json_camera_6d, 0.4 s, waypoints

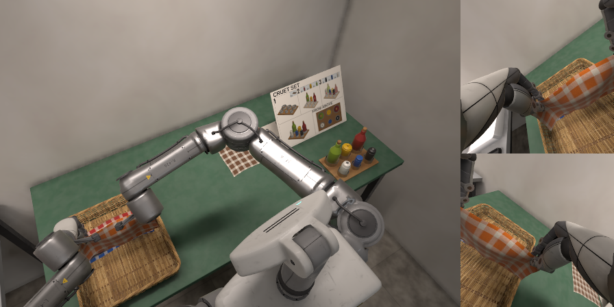R -297 196 1033, -1 59 81, -50 -70 51, 0, tips 17 42 135, 25 55 136, 6 55 135, -11 51 131. L -474 274 971, -2 59 81, 50 71 -50, 0, tips 17 -43 135, 26 -57 136, 6 -57 136, -11 -51 132. Base. Camera 1165, -1 -63 -78
{"right": {"position": [-0.297, 0.196, 1.033], "rotation": [-0.869, 0.395, -0.299, -0.495, -0.702, 0.511], "gripper": 0.000, "thumb": [0.017, 0.042, 0.135], "index": [0.025, 0.055, 0.136], "middle": [0.006, 0.055, 0.135], "ring": [-0.011, 0.051, 0.131]}, "left": {"position": [-0.474, 0.274, 0.971], "rotation": [0.866, -0.398, 0.305, 0.501, 0.706, -0.501], "gripper": 0.000, "thumb": [0.017, -0.043, 0.135], "index": [0.026, -0.057, 0.136], "middle": [0.006, -0.057, 0.136], "ring": [-0.011, -0.051, 0.132]}, "base": [0.000, 0.000, 0.000]}

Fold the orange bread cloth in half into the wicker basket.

{"right": {"position": [-0.294, 0.261, 1.014], "rotation": [-0.868, 0.395, -0.300, -0.496, -0.702, 0.511], "gripper": 0.000, "thumb": [0.019, 0.060, 0.128], "index": [0.022, 0.044, 0.131], "middle": [0.006, 0.050, 0.132], "ring": [-0.011, 0.051, 0.131]}, "left": {"position": [-0.471, 0.340, 0.953], "rotation": [0.866, -0.398, 0.304, 0.501, 0.698, -0.511], "gripper": 0.000, "thumb": [0.019, -0.064, 0.127], "index": [0.023, -0.046, 0.131], "middle": [0.006, -0.049, 0.132], "ring": [-0.011, -0.051, 0.132]}, "base": [0.000, 0.000, 0.000]}
